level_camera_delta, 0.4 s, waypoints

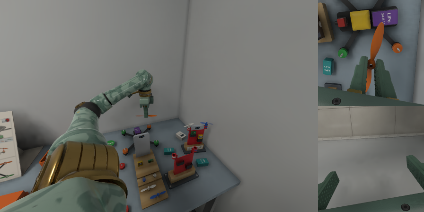R 438 364 -276, 0 100 0, -50 0 86, 110. L -76 322 538, 0 100 0, -2 0 100, 13. Base. Head 60 26. Camera 500, 0 44 90, 100 0 0

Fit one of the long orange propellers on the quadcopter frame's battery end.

R499499500500500500500 L499500500500500500487 B513496473
